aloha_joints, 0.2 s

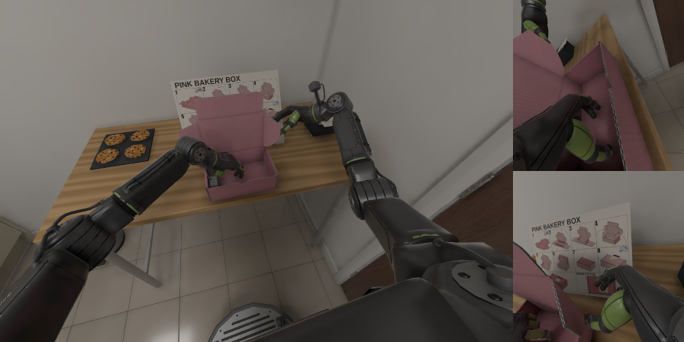R joints 48 27 -4 62 66 -75 15, 648 -267 1004, 1 77 -64, 100 -6 -6, 53, tips 15 13 125, 24 81 126, 6 81 125, -10 40 66, -22 39 60. L joints 61 10 -67 69 63 -60 -26, 560 -52 880, 14 10 -98, -29 96 5, 66, tips 15 -10 125, 24 -97 125, 6 -84 125, -10 -40 66, -21 -39 59. Torso joints 453. Base. Head -17 48. Camera 98 -24 1421, 64 -19 -74, -29 -96 0
[1.071, 0.169, -1.166, 1.205, 1.091, -1.047, -0.451, 0.68, 0.015, -0.010, 0.125, 0.024, -0.097, 0.125, 0.006, -0.084, 0.125, -0.010, -0.040, 0.066, -0.021, -0.039, 0.059, 0.843, 0.469, -0.061, 1.077, 1.151, -1.303, 0.259, 0.55, 0.015, 0.013, 0.125, 0.024, 0.081, 0.126, 0.006, 0.081, 0.125, -0.010, 0.040, 0.066, -0.022, 0.039, 0.060, 0.453, 0.000, 0.000, 0.000, -0.291, 0.832]

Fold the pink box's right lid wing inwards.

[1.071, 0.159, -1.181, 1.185, 1.079, -1.060, -0.447, 0.65, 0.015, -0.010, 0.125, 0.025, -0.090, 0.126, 0.006, -0.084, 0.125, -0.010, -0.040, 0.067, -0.020, -0.039, 0.060, 0.831, 0.467, -0.058, 1.093, 1.154, -1.302, 0.261, 0.55, 0.015, 0.013, 0.125, 0.024, 0.081, 0.126, 0.006, 0.081, 0.125, -0.010, 0.040, 0.066, -0.022, 0.039, 0.060, 0.453, 0.000, 0.000, 0.001, -0.290, 0.832]
